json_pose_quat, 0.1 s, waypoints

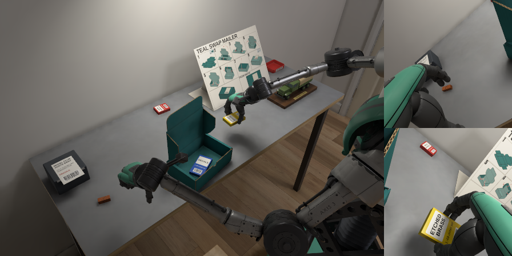R 536 -78 111, 2 0 -100, 94 -34 2, 47, tips 15 15 125, 23 77 125, 6 77 126, -10 41 56, -22 41 51. L 562 444 162, 9 -3 -100, -96 28 -9, 81, tips 15 1 124, 24 -95 125, 7 -95 125, -10 -40 66, -21 -39 60. Base. Camera 85 839 919, 44 -61 -65, -81 -59 0
{"right": {"position": [0.536, -0.078, 0.111], "rotation": [0.007, 0.819, 0.574, 0.007], "gripper": 0.047, "thumb": [0.015, 0.015, 0.125], "index": [0.023, 0.077, 0.125], "middle": [0.006, 0.077, 0.126], "ring": [-0.010, 0.041, 0.056], "little": [-0.022, 0.041, 0.051]}, "left": {"position": [0.562, 0.444, 0.162], "rotation": [0.027, -0.600, 0.799, -0.038], "gripper": 0.081, "thumb": [0.015, 0.001, 0.124], "index": [0.024, -0.095, 0.125], "middle": [0.007, -0.095, 0.125], "ring": [-0.010, -0.040, 0.066], "little": [-0.021, -0.039, 0.060]}, "base": [0.000, 0.000, 0.000]}

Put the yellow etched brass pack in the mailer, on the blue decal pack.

{"right": {"position": [0.498, -0.044, 0.121], "rotation": [0.003, 0.791, 0.611, 0.006], "gripper": 0.033, "thumb": [0.016, 0.028, 0.123], "index": [0.023, 0.070, 0.125], "middle": [0.006, 0.071, 0.124], "ring": [-0.010, 0.043, 0.056], "little": [-0.022, 0.042, 0.051]}, "left": {"rotation": [0.027, -0.600, 0.799, -0.039], "ring": [-0.010, -0.040, 0.065], "little": [-0.021, -0.039, 0.059]}}
